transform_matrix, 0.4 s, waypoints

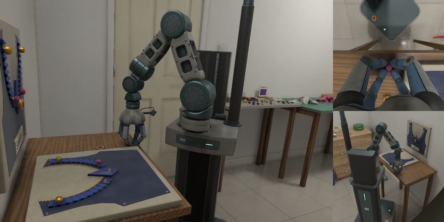R 204 -237 18, 0 0 -100, 100 -2 0, 24, tips 0 -21 157, 20 0 157, 0 22 157, -20 0 157. Base. Camera 1093 221 400, -92 -32 -22, -34 94 6
matrix: 0.021 1.000 -0.001 0.204 1.000 -0.021 0.000 -0.237 0.000 -0.001 -1.000 0.018; gripper: 0.024; thumb: 0.000 -0.021 0.157; index: 0.020 0.000 0.157; middle: 0.000 0.022 0.157; ring: -0.020 0.000 0.157
base: 0.000 0.000 0.000

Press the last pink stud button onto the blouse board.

matrix: 0.021 1.000 -0.002 0.204 1.000 -0.021 -0.001 -0.237 -0.001 -0.002 -1.000 0.016; gripper: 0.011; thumb: 0.000 -0.015 0.157; index: 0.012 0.000 0.157; middle: 0.000 0.014 0.157; ring: -0.012 0.000 0.157
